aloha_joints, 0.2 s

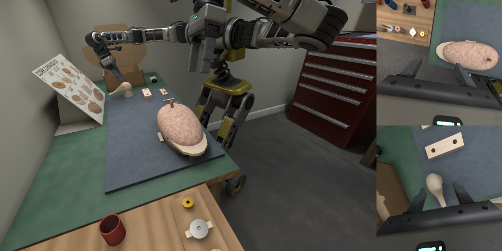R joints 86 57 -82 81 -78 108 -128, 434 -338 931, -31 12 -94, 42 91 -3, 66. L joints 101 64 -70 108 -93 106 18, 447 319 1086, 33 8 -94, -36 -91 -20, 80. Torso joints 363. Base. Camera 746 643 1197, -52 -66 -54, -76 65 -6
[1.758, 1.116, -1.225, 1.884, -1.627, 1.846, 0.319, 0.73, 1.503, 0.995, -1.436, 1.418, -1.369, 1.880, -2.233, 0.60, 0.363, 0.000, 0.000, 0.000]

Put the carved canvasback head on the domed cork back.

[1.760, 1.125, -1.222, 1.885, -1.627, 1.844, 0.339, 0.73, 1.499, 0.996, -1.429, 1.376, -1.398, 1.905, -2.386, 0.60, 0.364, 0.000, 0.000, 0.000]
